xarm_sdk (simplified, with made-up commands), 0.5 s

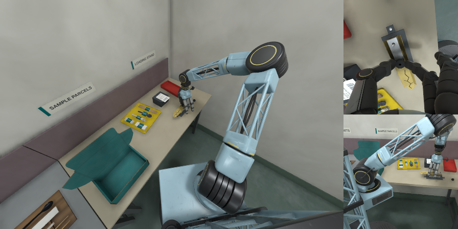R 722 -24 81, 0 0 -100, -92 -39 0, 19, tips 0 -24 175, 30 95 176, 0 18 178, -30 95 177. Camera 16 191 819, 63 -10 -77, -15 -99 0
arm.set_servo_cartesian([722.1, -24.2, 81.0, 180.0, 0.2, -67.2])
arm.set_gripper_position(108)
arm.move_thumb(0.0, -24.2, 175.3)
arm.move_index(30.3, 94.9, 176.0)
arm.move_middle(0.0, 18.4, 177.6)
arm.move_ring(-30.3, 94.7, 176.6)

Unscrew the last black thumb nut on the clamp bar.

arm.set_servo_cartesian([722.7, -23.6, 86.2, 180.0, 0.2, -97.7])
arm.set_gripper_position(132)
arm.move_thumb(0.0, -27.0, 175.4)
arm.move_index(30.3, 94.5, 176.1)
arm.move_middle(0.0, 20.7, 177.4)
arm.move_ring(-30.3, 94.6, 176.7)
